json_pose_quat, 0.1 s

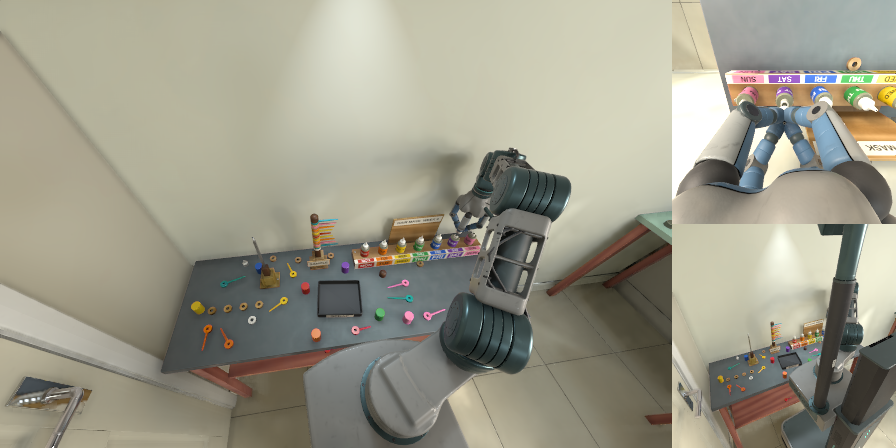R 483 -446 139, 0 0 -100, 77 63 0, 0, tips 0 -10 156, 11 0 157, 0 10 157, -9 0 156. Base. Camera 17 145 789, 66 -16 -73, -23 -97 0
{"arm": {"position": [0.483, -0.446, 0.139], "rotation": [0.001, -0.427, -0.904, 0.000], "gripper": 0.000, "thumb": [0.000, -0.010, 0.156], "index": [0.011, 0.000, 0.157], "middle": [0.000, 0.010, 0.157], "ring": [-0.009, 0.000, 0.156]}, "base": [0.000, 0.000, 0.000]}

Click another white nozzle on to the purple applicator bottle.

{"arm": {"position": [0.483, -0.446, 0.121], "rotation": [0.000, -0.428, -0.904, 0.000], "thumb": [0.000, 0.020, 0.134], "index": [-0.033, 0.000, 0.116], "middle": [0.001, -0.034, 0.116], "ring": [0.034, 0.000, 0.117]}}
